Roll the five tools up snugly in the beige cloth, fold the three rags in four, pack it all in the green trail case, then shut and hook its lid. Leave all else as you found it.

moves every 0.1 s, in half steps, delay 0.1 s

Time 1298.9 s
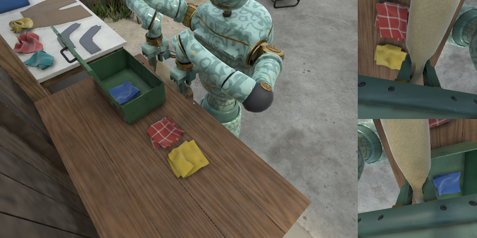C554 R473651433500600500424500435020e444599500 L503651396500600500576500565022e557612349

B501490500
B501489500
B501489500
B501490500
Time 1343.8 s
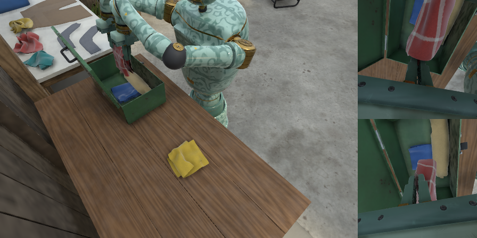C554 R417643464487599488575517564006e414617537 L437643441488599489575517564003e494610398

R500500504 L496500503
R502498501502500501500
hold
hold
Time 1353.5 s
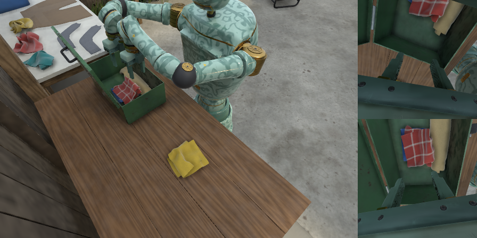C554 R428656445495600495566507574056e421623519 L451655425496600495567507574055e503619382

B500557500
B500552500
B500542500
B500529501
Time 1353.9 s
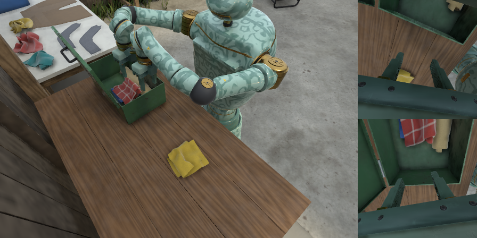C554 R443656427495600495566507574056e435623500 L465655406495600495567507574055e517619363

B500515501
hold
hold
hold
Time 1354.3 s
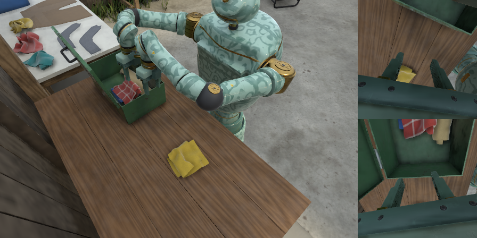C554 R446656422495600495566507574056e440623494 L469655402495600495567507574055e523619356

hold
hold
hold
R505500485500490500504 L510500494500490500504
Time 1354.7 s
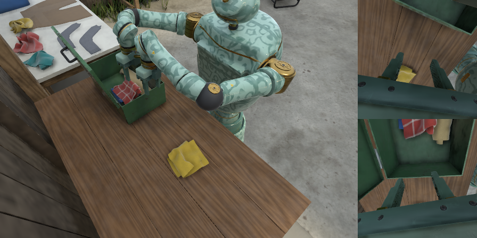C554 R446656422495600495566507574056e440623494 L469655402495600495566507574055e523619357

R513500466501480498500 L521500486502480501500
R520500447499472497500 L531500478501472503500
R525502437499468497500 L539502472501468503500
R527504433499464497500 L540504471504464502500
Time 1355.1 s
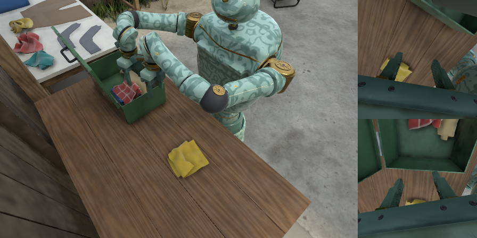C554 R448656414498600494554506584060e439622488 L473656398495600494554508584059e525617352

R527504433499462497500 L538504470504462502500
R530506432499464497500 L538506470502462501500
R532506433499464497500 L538506470502464501500e532494464
R534508432496464498500 L539508468502464501500
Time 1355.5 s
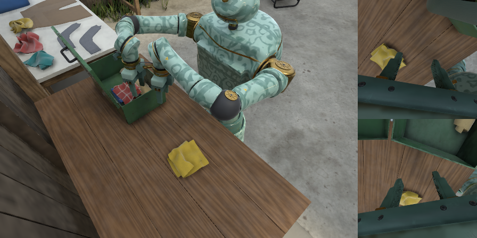C554 R455658400502600495529504596060e441621474 L481657392495600495529507596059e532614343

R535510430496464498500 L537510467502464501500
R538512430498462499500 L536512464502464501500
R539516428498462499500 L537514463500464500500
R543524423496464498500 L540522460498464499500
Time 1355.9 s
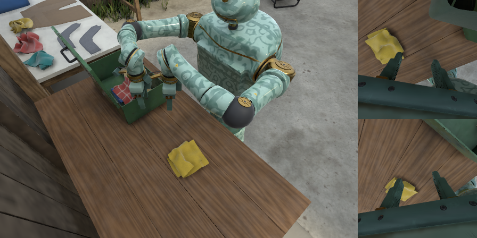C554 R462660384505600495501505600060e445621459 L489660384495600495502505600059e540613335

R547532421496464498500 L540530460498464499500
R547540421496464500500 L541538458498464499500e538514470
R547546421496464500500 L540546457496464498500e539522468
R545554424497464501500 L538552461496464498500e534526472
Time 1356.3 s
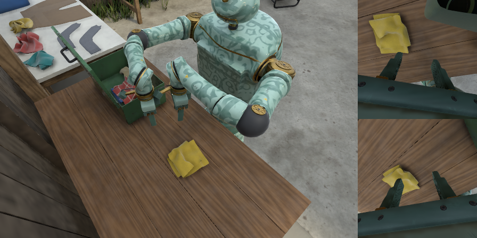C554 R472668368507600495475507596060e453623443 L497667375497600492475507597059e549614328

R543560432497464501500 L534558464496464498500
R538566443496468500500 L530564468498466499500
R532572454496472500500 L524570474498470499500
R525576463497478501500 L519576480498478499500
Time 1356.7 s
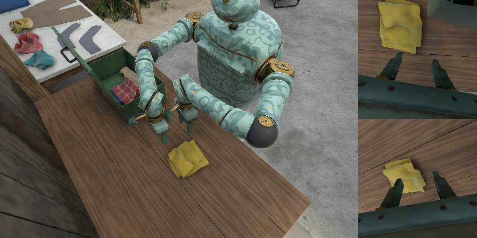C554 R481681354509600496451508587060e465629429 L504680367500600490451508587059e556620323

R522578471497482501500 L514578485499482502500
R515568479497486501500 L512570490499486502500
R511554488499490502500 L509554496500490500500
R504530496 L504530497
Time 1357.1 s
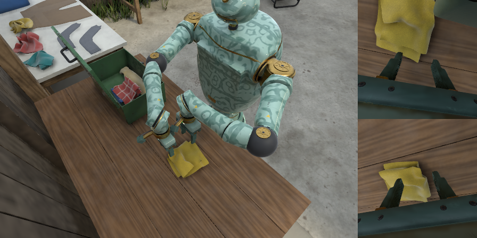C554 R485696348509599496440508580060e473638423 L507696364501599490440509580059e558630321

hold
hold
L501498503
R500500500500500500491 L501500503500500500491
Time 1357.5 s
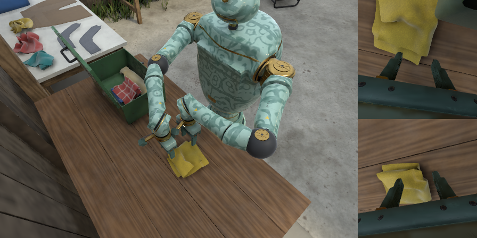C554 R485699348509600496439508579060e475640422 L507698364501600490439509579059e559632321

R503510499 L498510504499500502500
R507520499499500497500 L495520506e494522504
R510530498 L495530506497500501500
R510538498502502496500 L496536504496500503500
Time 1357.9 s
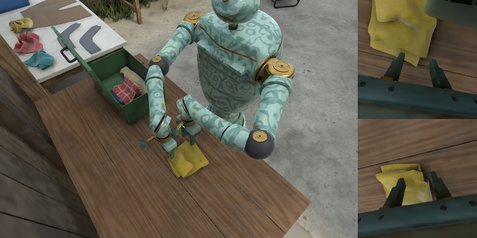C554 R486702347510599496440509579051e476641422 L506702365501599490439509579050e558634321

R506542496 L498540504
R504540497500500500500 L502540501
R503532499 L502532501
R502522501 L502520501
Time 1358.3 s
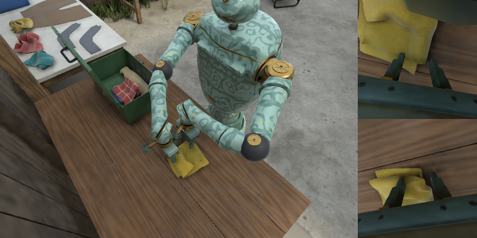C554 R488711347511599497440509579051e479646420 L506710365500599488439509579050e557640322

R500510500 L502510501
hold
hold
hold
R501500503
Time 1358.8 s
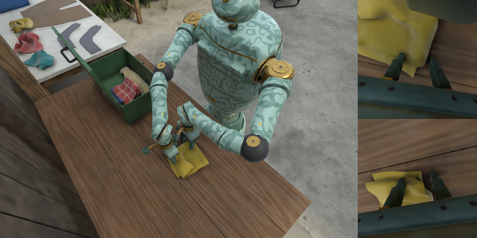C554 R487713347511599497440509579051e480648420 L506712365500599488439509579050e557643322

R501502503 L500500500
R500504500 L500502500
R500504500 L500504500
R503502499500500500493 L503504499500500500493
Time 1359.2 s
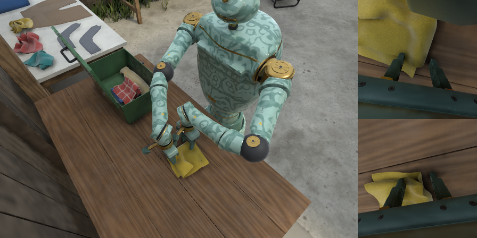C554 R487714347511599497440509579051e480648420 L506713365500599488439509579050e557643322

R504502497 L504502497
R507502495500500500493 L505500494500500500494
R507500495 L505500494
R505500494500500500493 L507500495500500500492
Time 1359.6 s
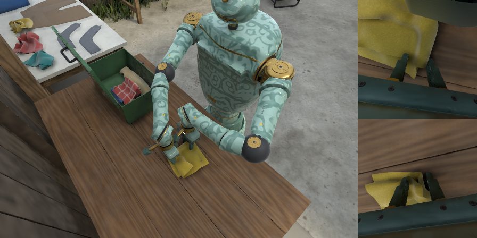C554 R488714346511599497440510579037e482648420 L506713364500599488439509579037e558643322

R505500494 L507500495
R507500495500500500492 L505502494500500500493
R505500494 L505504494
R505502494500500500493 L505506494500500500493
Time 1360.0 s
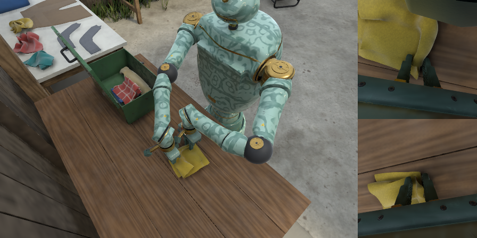C554 R489714344511599497440510579022e485648418 L507714363499599489439509579022e560643321

R506504496 L506506492
L505506494
hold
hold
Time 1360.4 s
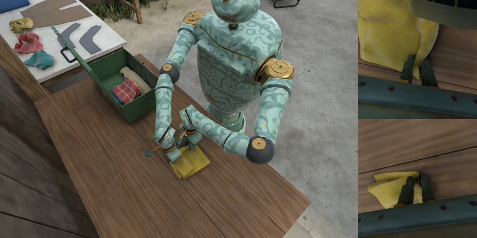C554 R490715344511599497440510580016e487648417 L508714362499599489439509579016e561643321

R501502498500500500492 L504506497500500500492
R501502498500500500492 L504506497500500500492
L503506499500500500493
L502506501501500498493
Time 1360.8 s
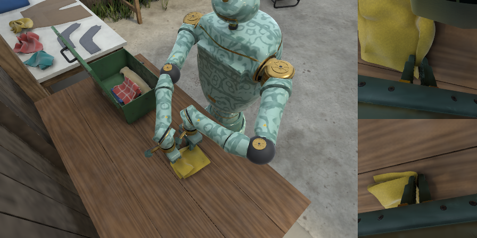C554 R490715344512599497440510580008e488648417 L508714361499599488439509579012e562643320

L502506501501500498494
hold
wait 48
R496478503501496503500 L503480499502496501500
R492452507501492503500 L503454499502494501500
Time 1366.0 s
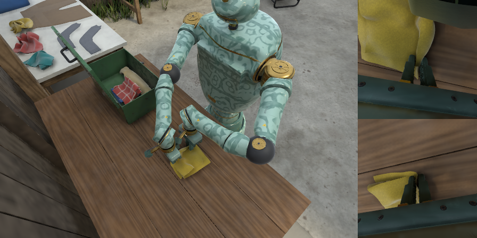C554 R490715344512599497440510579007e488648417 L508714362500599488439509579012e561643321

R493436510 L503440499
R495436511500502500495 L501438503501500498500
R496436507 L498438504501504498500
R497442505500504500500 L498442504
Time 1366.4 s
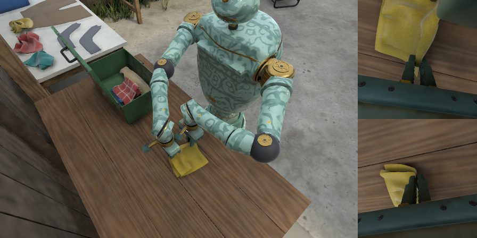C554 R489703345510599497438509578005e480641419 L509703361499599489437508577011e562636319

R500462504 L499464502498502499500
hold
L500498500
hold
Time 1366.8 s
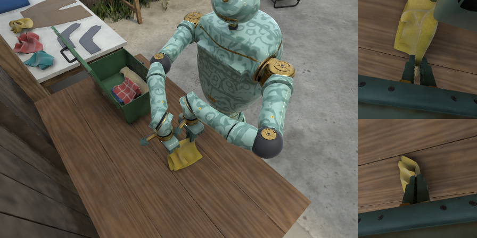C554 R488695346510599497439509579004e478637420 L509695362500599489439509578011e562630319

hold
hold
R500478500 L499480502
R499454502501500498500 L498458504
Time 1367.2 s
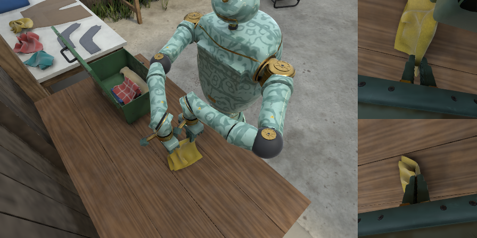C554 R488695346510599497439508579004e478637420 L509694362500599489439509578011e562630319

R498434504 L497436505
R499422506 L497424505
R498416508 L496418507
R496416512501504498500 L496418507500502500500e503452508
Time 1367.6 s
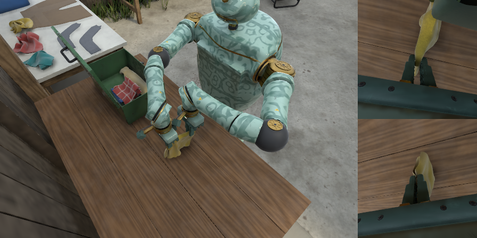C554 R488680346511599497439509579004e477629420 L508680362500599489439509578011e562621320

R493414514501512498500 L495412509502510501500
R489412517500518500500e488456514 L495408509501518498500
R487410525500522500500e482454522 L495406511501524498500
R484412532501524498500e478456525 L494408512500524500500
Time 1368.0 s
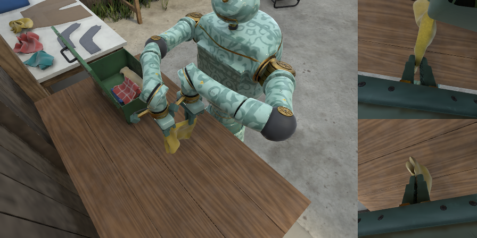C554 R486661349511599496447509585004e475619423 L507661364499599489446508584011e563609322

R482426536501522498500e476458530 L493424514500524500500
R482446536502522501500e474472529 L491446513500524500500
R478464538500526500500e464482536 L487466516498526499500
R477480542500530500500e457496541 L485480517498530499500
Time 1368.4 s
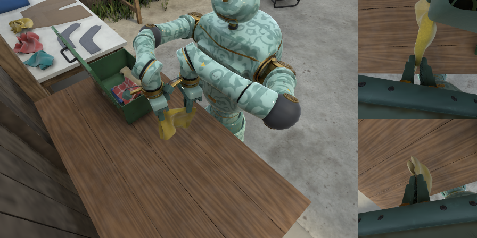C554 R482647357510599495463509592004e470610429 L505647367497599490463508592011e563601326

R475484545498530499500 L478484520497530501500
R475490550500530500500 L478488525499530502500
R473490554500532500500 L476490526499530502500
R472490555501532498500 L471492526498530499500
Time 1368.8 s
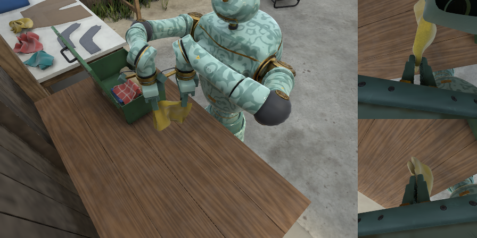C554 R476644367508599491485510598004e460610439 L501643372494599490485509598011e558600328

R470492559499530497500 L469492529498530499500
R469492561498530499500 L469492531497530501500
R469494561500530500500 L469494531499530502500
R469494561500532500500 L469496531499530502500e461518520
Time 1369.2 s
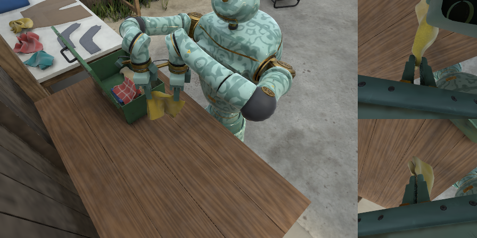C554 R469642379506599488508511599004e451612451 L494642378492599489507511599011e550601333

R469496561500532500500 L467498530499530502500
R470498559500530500500 L466498532497530501500
R471498557500530500500 L465498534497530501500
R473498558500530500500 L465498534499530502500
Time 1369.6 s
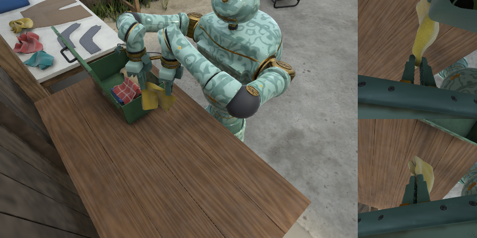C554 R462642392503599486530512595004e445613464 L487641384490599490529512595011e542604337

R472500560499532502500 L463500533499530502500
R470500559497532501500 L460500534498530504500
R472498560497530501500 L459500537496530503500e460528536
R474498561499530502500 L457498536496530503500e460526540
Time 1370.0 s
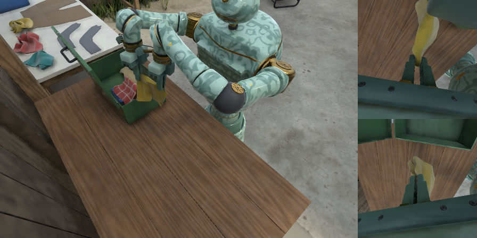C554 R456642404499599484551514585004e441615477 L478641392487599492550514586011e534607344

R474498561499530502500 L456500538498530504500
R475498559499530502500 L456500538498530504500
R476498557499528502500 L457498536498528504500
R476498551499526502500 L461500532499524502500
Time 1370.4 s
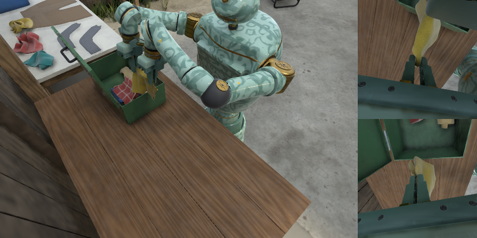C554 R450642417494598484568516571004e440617490 L469641400484599494568516572011e526612353

R482500540500520500500 L469500527499518502500
R489500530500516500500 L477498520498514504500
R496498516 L487498512
R499498506
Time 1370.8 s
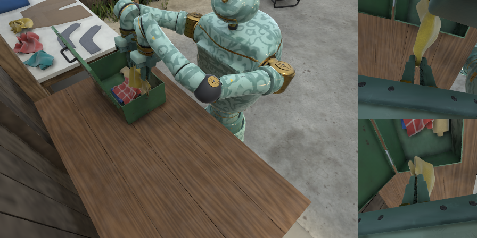C554 R446642425491598484578517561004e441618499 L462641405482598495576517562011e521615361

L502500501500500500500
hold
hold
B500496500
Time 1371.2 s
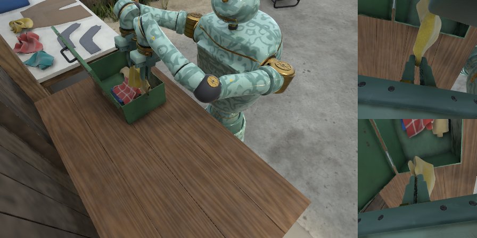C554 R446642425491598484578517561004e441618499 L462641405482598495576517562011e521615362

B500487500
B500476500
R497500505 L497500505 B500467500
B500459499
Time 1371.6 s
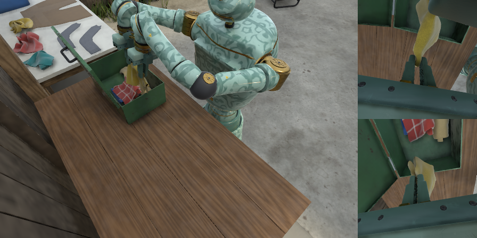C554 R442642431491598485578517561004e438618503 L458641411482598495576517562011e518615366

B500453499
B500450500
B500450499
B500452499
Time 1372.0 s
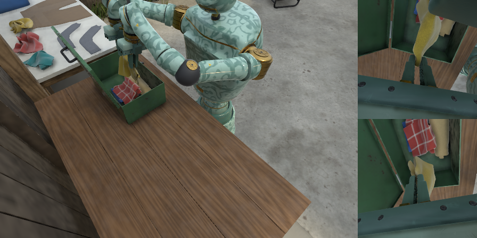C554 R429642447491598484578517561004e426618519 L445641427482598495576517562011e506615381

B500457500
B500464500
B500473499
B500484499
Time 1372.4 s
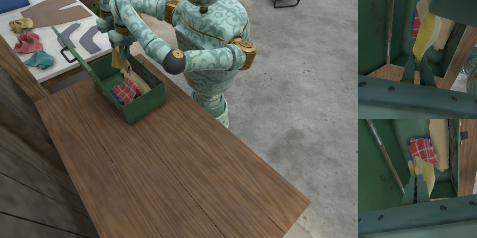C554 R419642461491598484578517560004e415618534 L435641441482598495577517562011e494615396

hold
hold
hold
hold
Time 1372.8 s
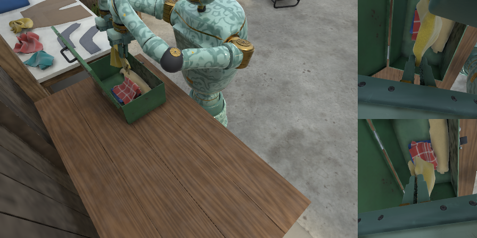C554 R417642463491598484578517560004e412618537 L433641443482598495577517562011e492615399

hold
hold
hold
hold
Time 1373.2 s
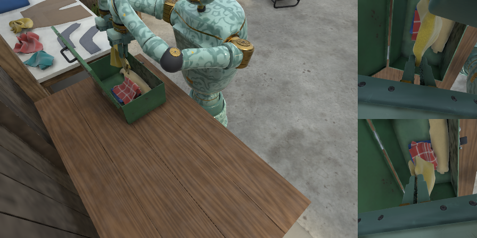C554 R417642463491598484578517560004e412618537 L433641443482598495577517562011e492615399

hold
hold
hold
R492512494496500504500 L492512494496500504500
R481528488493502510500 L481528488493500510500
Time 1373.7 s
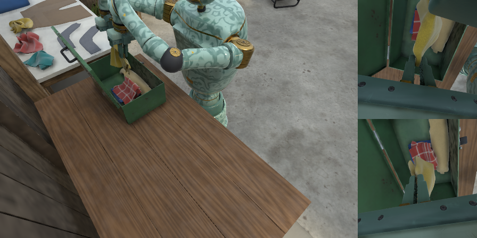C554 R417642463491598484578517560004e412618537 L433641443482598495577517562011e492615399

R471542483488502514500 L471544483488498514500
R464550477484502519500 L466550478485498517500
R463552477484502519500 L465554476484498519500
R464554477486502520500 L465554476486498520500
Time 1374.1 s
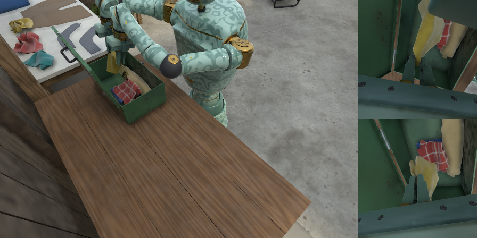C554 R411650459481595477576529558004e412625539 L427650439473595487574529561008e491623398

R464554477487502516500 L465556476487498516495e500566500
R465554476489500512500 L465556476489500512500
R467556477490500511500 L467556477492500512500
R471558478492502512500 L471558478492500512500
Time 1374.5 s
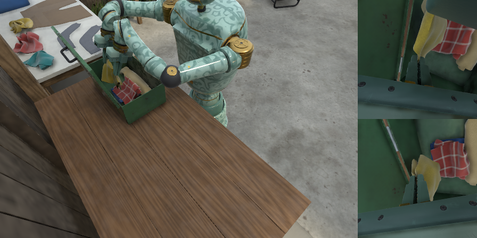C554 R404662454471590469573542554004e412633541 L420662434463590478569543558002e490636399

R479560485493502510500 L480560483493498510500
R485560490495500506500 L488560489
R493550496 L494550495498500504500
R496534498 L498536499
